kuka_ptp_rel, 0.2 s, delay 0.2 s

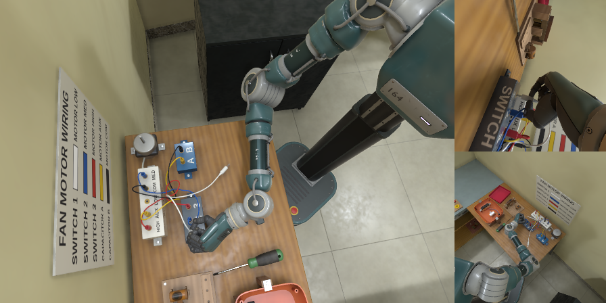R joints 24 20 -55 87 -39 -63 15, 603 -105 68, 53 -71 -47, 82 58 5, 1, tips 18 35 106, 19 56 108, 6 46 62, -10 43 56, -22 42 51. Torso joints 823. Base. Camera 578 -34 865, -25 -22 -94, -77 64 6

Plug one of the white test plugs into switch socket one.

PTP_REL {A1 -0.07, A2 -0.12, A3 -0.04, A4 -0.43, A5 -0.27, A6 0.24, A7 0.33}
GRIP(0.0)
SET_thumb({thumb_x -0.6, thumb_y 3.7, thumb_z -0.7})
SET_index({index_x 1.3, index_y -3.7, index_z -0.9})
SET_middle({middle_x 0.0, middle_y -1.1, middle_z 1.0})
